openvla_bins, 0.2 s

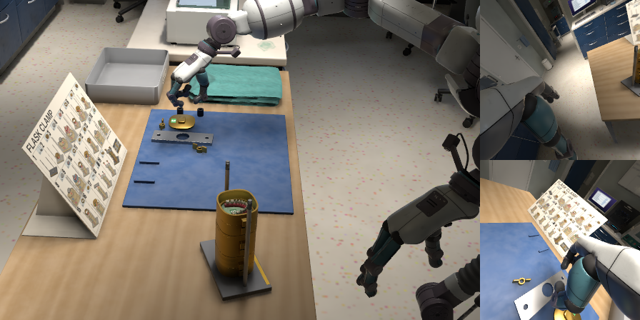R -161 -171 1876, -7 85 52, -87 21 -45, 17, tips 24 32 133, 26 85 135, 8 54 93. L 274 185 1021, -5 84 54, 91 -18 36, 119, tips 22 14 152, 30 -130 154, 6 -130 154. Base. Camera 1019, 4 -84 -54

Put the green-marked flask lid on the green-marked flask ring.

120 120 157 126 157 147 37 128 128 128 128 128 128 128 128 128 128 128 128 128 128 128 255 128 128 128 128 128 128 128 128 128 128 128 128
